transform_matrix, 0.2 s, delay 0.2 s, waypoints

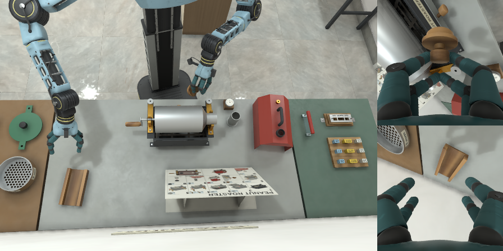R 502 -563 1022, 48 -36 -80, 10 93 -36, 79, tips 18 -48 131, 19 47 131, -19 47 131, -19 -47 131. L 397 39 1014, 44 -28 -85, -48 73 -48, 21, tips 19 18 130, 19 -19 131, -19 -5 126, -19 5 126. Base. Camera 881 -247 2026, -31 17 -93, 30 95 8
right matrix: -0.871 0.101 0.480 0.502 -0.093 0.927 -0.363 -0.563 -0.482 -0.362 -0.798 1.022; gripper: 0.079; thumb: 0.018 -0.048 0.131; index: 0.019 0.047 0.131; middle: -0.019 0.047 0.131; ring: -0.019 -0.047 0.131
left matrix: -0.760 -0.478 0.441 0.397 -0.621 0.734 -0.275 0.039 -0.192 -0.483 -0.854 1.014; gripper: 0.021; thumb: 0.019 0.018 0.130; index: 0.019 -0.019 0.131; middle: -0.019 -0.005 0.126; ring: -0.019 0.005 0.126
base: 0.000 0.000 0.000

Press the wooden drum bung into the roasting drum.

right matrix: -0.872 0.095 0.481 0.502 -0.100 0.926 -0.365 -0.562 -0.480 -0.366 -0.797 1.022; gripper: 0.078; thumb: 0.018 -0.047 0.131; index: 0.019 0.048 0.131; middle: -0.019 0.048 0.131; ring: -0.019 -0.048 0.131
left matrix: -0.481 -0.759 0.438 0.476 -0.871 0.359 -0.336 0.135 0.098 -0.543 -0.834 1.028; gripper: 0.007; thumb: 0.019 -0.009 0.118; index: 0.019 0.023 0.102; middle: -0.019 0.018 0.109; ring: -0.019 -0.018 0.109
